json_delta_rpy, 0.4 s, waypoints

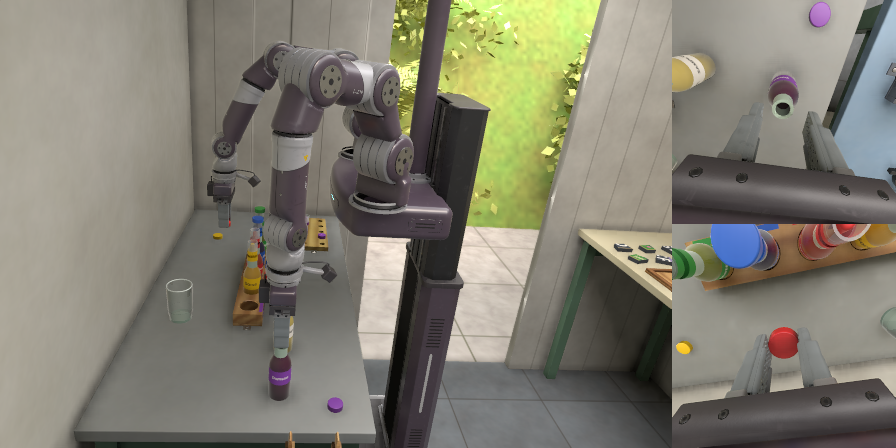R 444 -124 179, 0 -1 -100, 0 100 -1, 31. L 258 378 156, 0 -1 -100, 0 100 -1, 46. Base. Camera 245 1191 744, -9 -92 -39, -99 6 8

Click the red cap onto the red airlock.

{"right": {"position": {"x": -72.1, "y": 49.4, "z": 50.0}, "rotation": {"roll": 0.5, "pitch": 0.5, "yaw": -0.5}, "grip": 0.01}, "left": {"position": {"x": 0.4, "y": -0.5, "z": 0.6}}, "base": {"forward": -0.1, "left": 0.4, "turn_left": 0.0}}
